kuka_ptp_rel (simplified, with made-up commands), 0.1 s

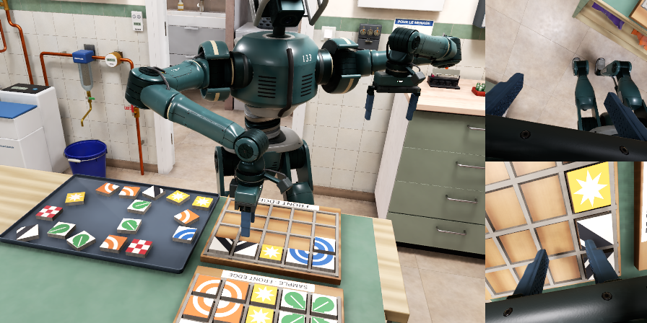R joints 99 43 -111 94 -85 75 -13, 494 -219 64, 1 -1 -100, 89 -46 1, 50. L joints 116 65 -90 128 -66 102 -126, 319 241 245, 0 0 -100, -22 -98 0, 110. Torso joints 404. Base. Camera 1247 -456 640, -85 25 -46, 26 96 3

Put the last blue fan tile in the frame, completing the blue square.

R: PTP_REL {A1 1.12, A2 4.53, A3 -1.49, A4 2.33, A5 -0.60, A6 -0.31, A7 -2.22}
L: PTP_REL {A1 -0.14, A2 0.06, A3 -0.09, A4 0.11, A5 -0.18, A6 -0.14, A7 -0.01}
SET_torso({t1 1.2})
